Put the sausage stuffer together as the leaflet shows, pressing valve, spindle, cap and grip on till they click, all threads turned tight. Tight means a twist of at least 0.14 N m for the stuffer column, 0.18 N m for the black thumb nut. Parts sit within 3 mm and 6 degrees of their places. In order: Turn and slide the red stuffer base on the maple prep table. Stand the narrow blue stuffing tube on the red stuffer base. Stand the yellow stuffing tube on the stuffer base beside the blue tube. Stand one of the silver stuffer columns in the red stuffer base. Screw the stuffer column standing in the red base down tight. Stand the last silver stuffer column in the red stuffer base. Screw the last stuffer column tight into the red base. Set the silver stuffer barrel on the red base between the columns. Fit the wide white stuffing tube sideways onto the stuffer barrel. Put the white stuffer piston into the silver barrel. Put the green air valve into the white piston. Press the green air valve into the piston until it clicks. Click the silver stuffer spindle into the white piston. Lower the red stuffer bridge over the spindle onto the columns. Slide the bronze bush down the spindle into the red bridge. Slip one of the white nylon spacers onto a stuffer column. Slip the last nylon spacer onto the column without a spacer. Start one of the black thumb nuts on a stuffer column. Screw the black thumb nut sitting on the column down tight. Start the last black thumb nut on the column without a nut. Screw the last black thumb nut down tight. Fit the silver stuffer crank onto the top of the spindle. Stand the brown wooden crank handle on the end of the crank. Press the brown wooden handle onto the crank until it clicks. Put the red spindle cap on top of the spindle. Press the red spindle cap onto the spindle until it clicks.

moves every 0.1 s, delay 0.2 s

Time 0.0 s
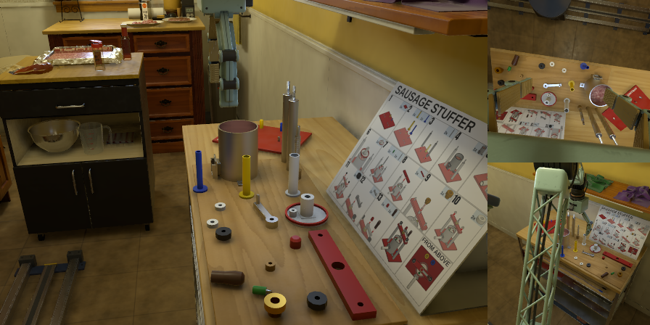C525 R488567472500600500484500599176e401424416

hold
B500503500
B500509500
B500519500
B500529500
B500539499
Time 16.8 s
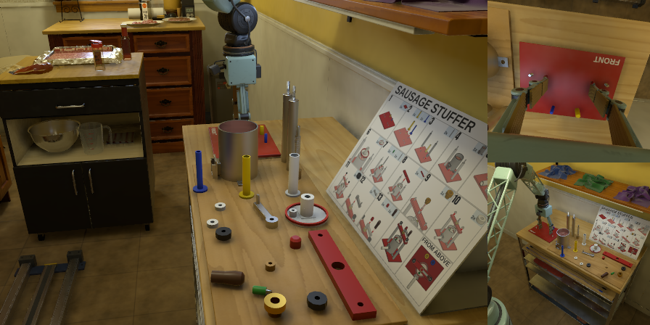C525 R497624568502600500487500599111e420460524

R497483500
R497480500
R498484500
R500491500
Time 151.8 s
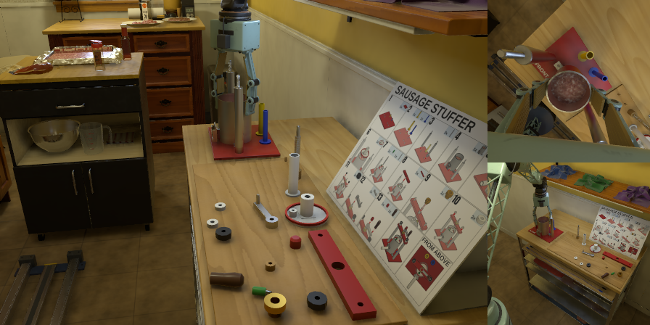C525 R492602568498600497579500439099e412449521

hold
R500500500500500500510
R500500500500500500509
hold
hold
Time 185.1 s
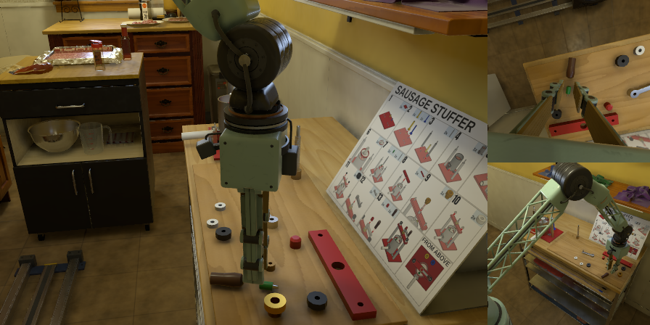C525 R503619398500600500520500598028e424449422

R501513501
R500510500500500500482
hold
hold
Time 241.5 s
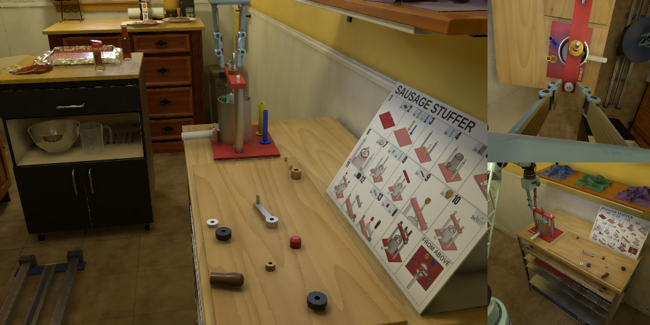C525 R489572592500600500401500484037e401443527

R500496500
R500488500
R500476495
R499466487
R499464474500500500510
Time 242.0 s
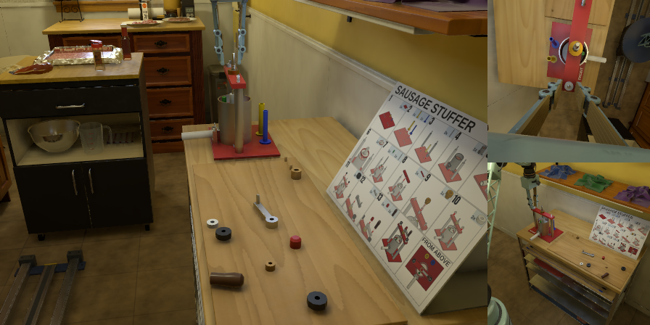C525 R489566590500600500401500484037e400441526

R499469461500500501500
R499476451
R499481446
R498484446
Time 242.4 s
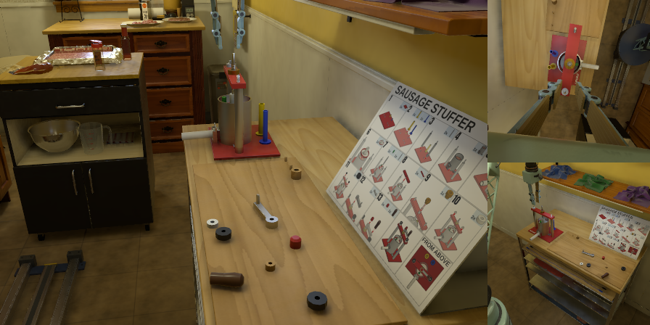C525 R488554576501600501401501484047e394431515

R498487446
R498490444
R499492443
R499496443
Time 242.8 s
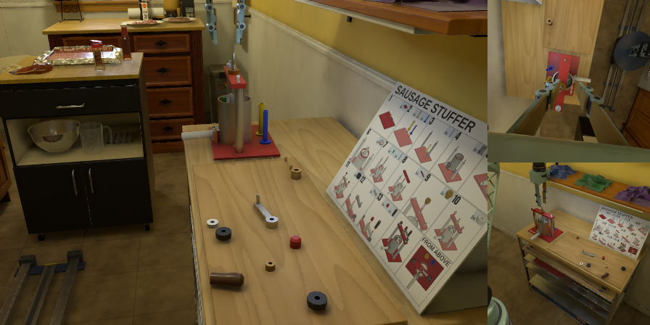C525 R487548553501600501401501484047e389422501

R498500444
R498506444
R499511445
R499516445
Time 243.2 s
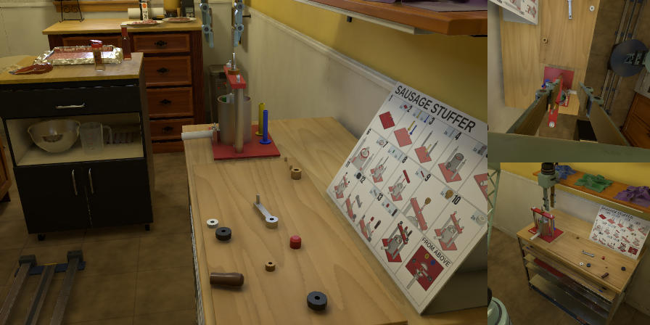C525 R486549526500600502401500484047e385417488

R499519447
R499524449
R499529451
R499532453
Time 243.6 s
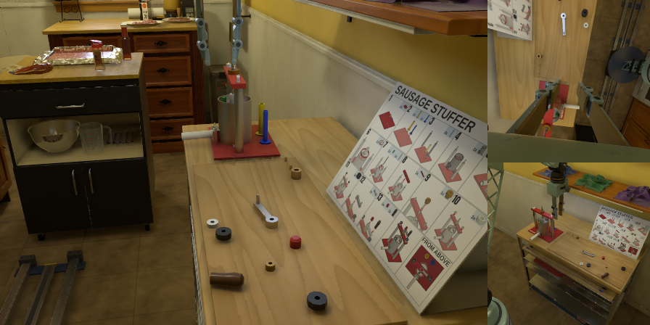C525 R485556507500600502401500484047e385415479

R499535456
R498537458
R499538458
R499537458
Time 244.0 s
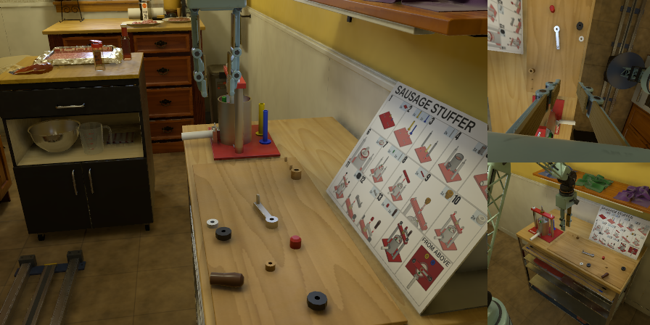C525 R484573485499600501401500484047e390417471

R499538458
R499538459
R499539460
R499540461
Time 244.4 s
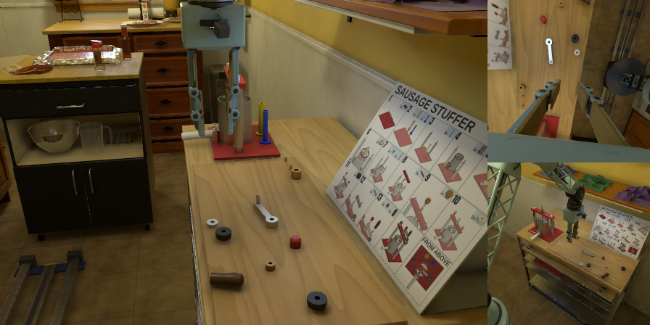C525 R483587469499600501401499484047e398421463

R499541462
R499543465
R499544469
R500539477
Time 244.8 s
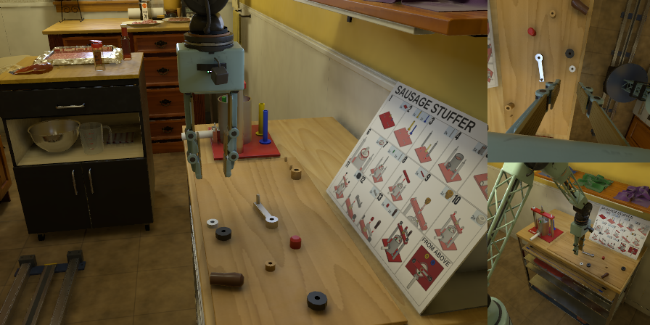C525 R482604453499600501401499484047e408429455

R500529488
R500519496
R500511500
R500505500
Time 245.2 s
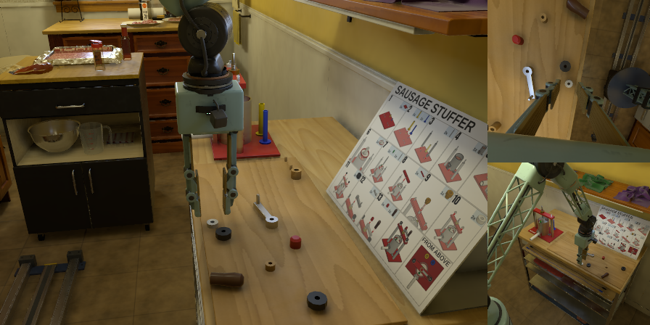C525 R482618447499600501401499484047e416436450

hold
hold
hold
R500506501
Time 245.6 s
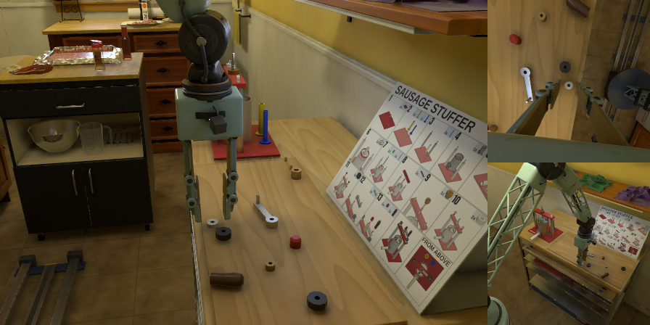C525 R482619447500600500401500484047e417436451

R500511501
R500513501
R500510500
R500505500
hold
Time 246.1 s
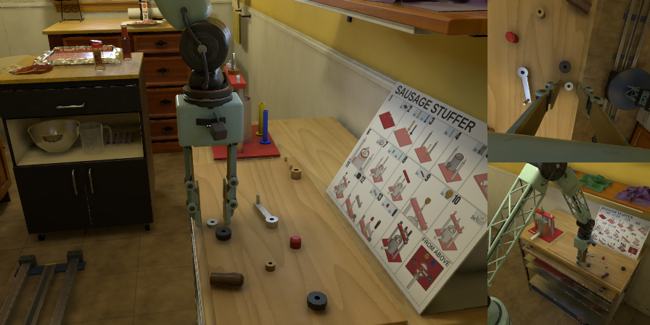C525 R482624447500600500401500484047e420439451

R499500500
R500500500500500499473
hold
hold
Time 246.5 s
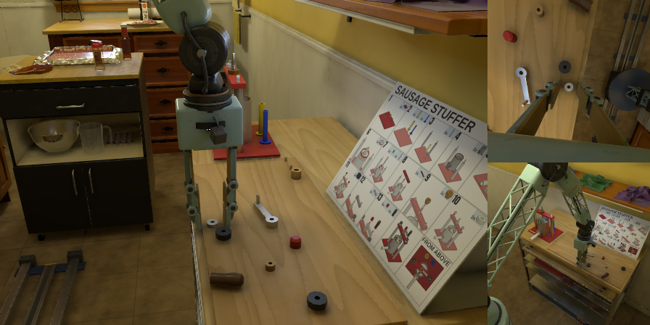C525 R482624447500600500401500484047e420439451

R500501500
hold
hold
R500496500
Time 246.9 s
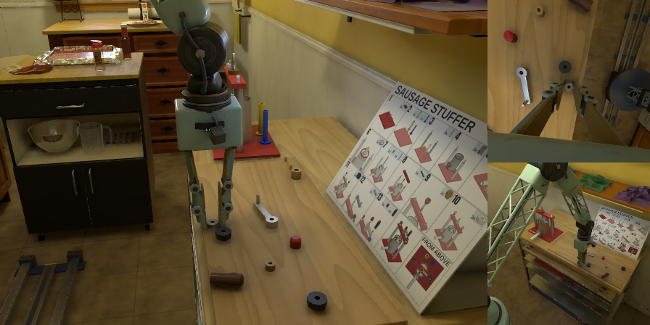C525 R482624447501600500401501484023e420439451

R500489501500500500495
R501477507
R502467517500499501500
R503462528500498501500
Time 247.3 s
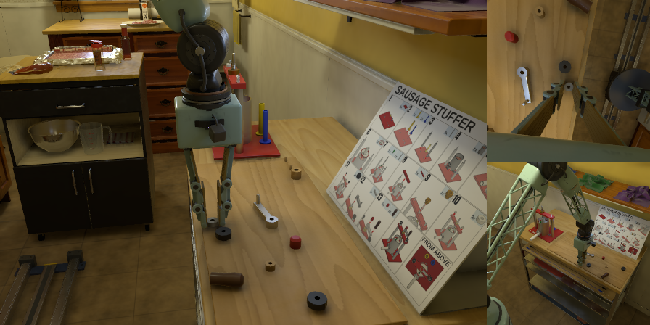C525 R482621447501600500401501484023e416436452

R505463536500497501500
R505466541500497501500
R505469544500496501500
R506471545501496500500
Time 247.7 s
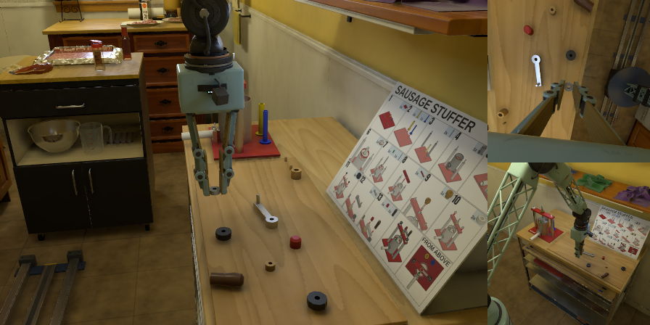C525 R484604462500600499402500481023e408429461

R506471545501496500500
R506472546502496501500
R506473546502496501500
R506473546502496500500
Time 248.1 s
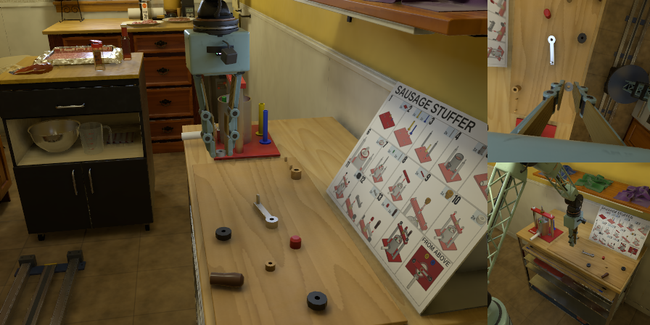C525 R486592479501600498403500475023e402425471

R506473546501496500500
R506473546501496500500
R506474546501496500500
R506473546502496500500
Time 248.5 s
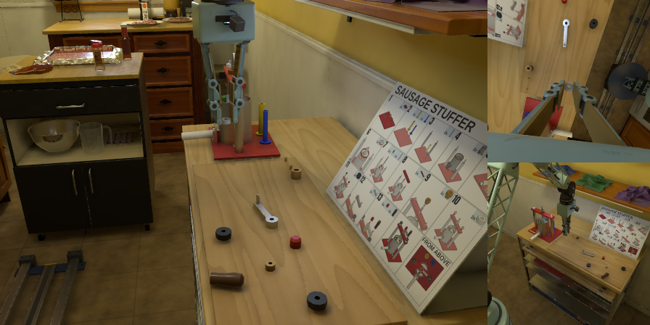C525 R489581498500600499405500470023e398423480

R506473546502496500500
R506475546501496501500
R506476547501496500500
R507480548501497500500
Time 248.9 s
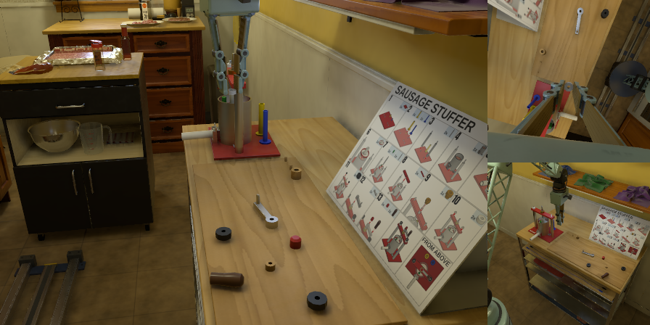C525 R492569518500600499407500464023e396423488

R506484547501498500500
R506494540502498500500
R504505527
R502512513
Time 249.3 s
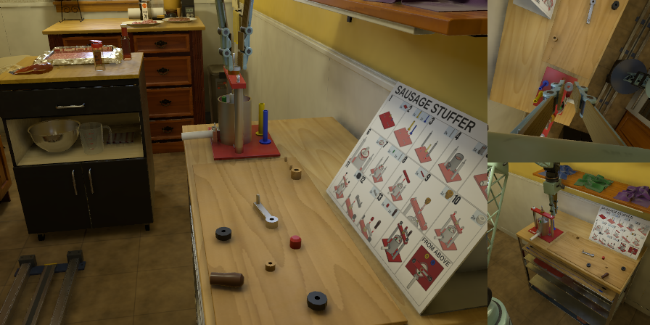C525 R495561538500600498408499461023e397427498

R501512504
R500508501
R500506500
R500505500
